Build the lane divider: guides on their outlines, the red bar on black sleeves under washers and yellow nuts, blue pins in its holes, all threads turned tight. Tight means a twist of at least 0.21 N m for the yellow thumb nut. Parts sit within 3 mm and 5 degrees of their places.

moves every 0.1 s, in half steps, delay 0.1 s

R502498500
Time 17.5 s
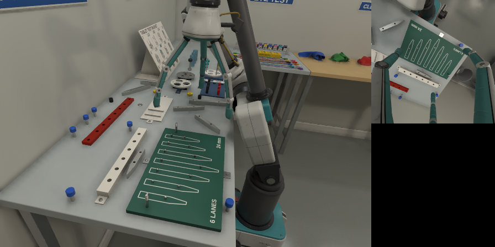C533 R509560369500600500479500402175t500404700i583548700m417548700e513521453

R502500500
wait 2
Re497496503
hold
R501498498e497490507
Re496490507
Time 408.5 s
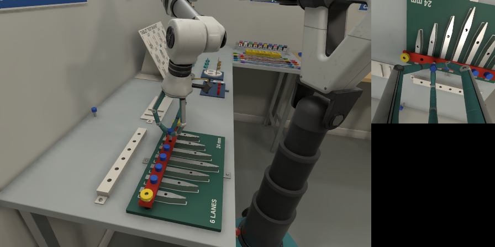C533 R493598390491599513451507413015t500487698i512507699m488507699e489501468

Rt500508498i487493495m513493495
R501498498
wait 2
R502500500498500500500t500506498i489494496m511494496
R501502504492500500500t500505499i490495497m509495497
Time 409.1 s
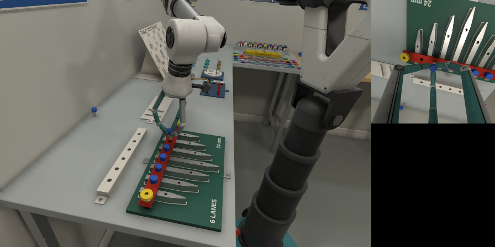C533 R493598390491599513451507413015t500487698i512507699m488507699e489501468

R501506506489500498500t500504499i491496497m508495497
R501508504489500498500i492496497m507496497
R502510501t500504499i493497498m507497498
R501512498
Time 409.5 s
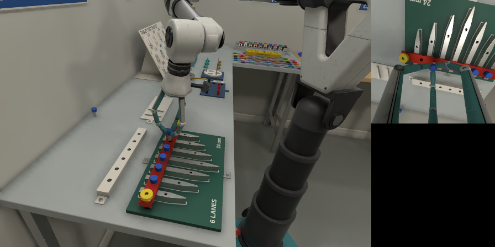C533 R493599391492599508451503413016t500486699i512507699m487507699e491502472

R501512498
R503512497t500503499i494497498m507497498
R504512499m506497498
R502512500
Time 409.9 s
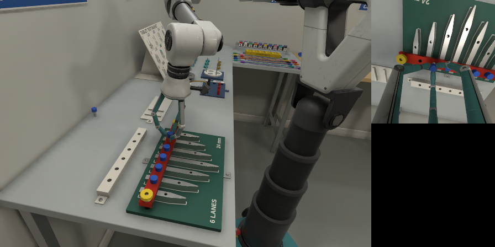C533 R493602390492599506451502413016t500486699i513507699m487507699e491503472

R502510500
R501510498
R503508497
hold
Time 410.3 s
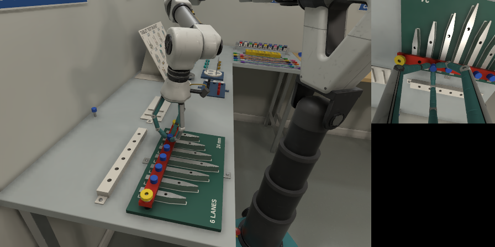C533 R493604390492599507451502413016t500486699i513507699m487507699e492505472

hold
hold
hold
hold
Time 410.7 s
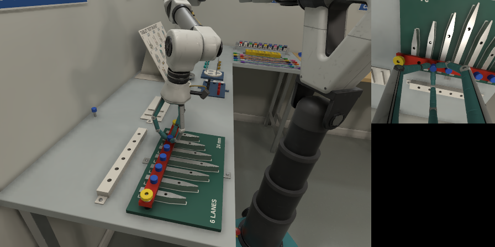C533 R493605390492599507451502413016t500486699i513507699m487507699e491505472

Rt500501500i497499499m503499499
Rt500499500i501500500m499500500
hold
Rt500498500i501501500m499501500
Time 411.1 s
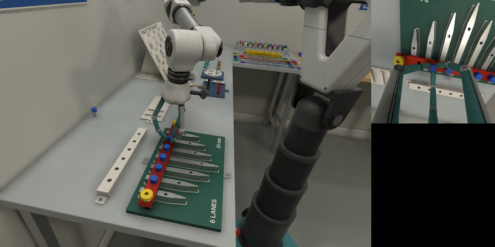C533 R493605390492599506451502413017t500485699i513508699m487508699e491505472

Rt500498500i502501500m498501500
Rt500497500i503502500m497502500
Rt500497500i503502500m497502500
Rt500497500m497502500
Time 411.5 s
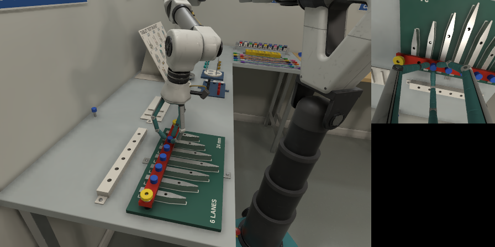C533 R493605390492599506451502413023t500482699i516509699m484509699e491505472

Ri502501500
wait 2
Rt500499500
R502490500
R502478500
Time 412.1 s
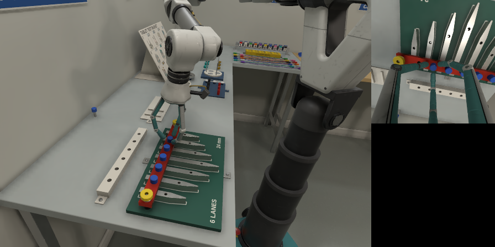C533 R493605390492599506451502413029t500479699i519511699m482511699e491505472

R502468500
R504460499
R501466498
R501478498
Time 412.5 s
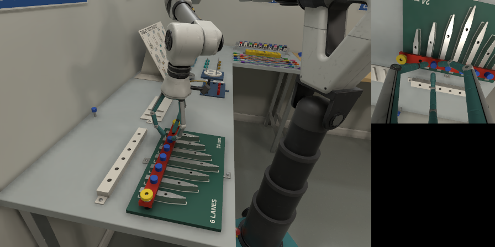C533 R493600390492599506451502413030t500478699i519511699m482511699e492503473

hold
hold
R500498500
R488496509500496500500
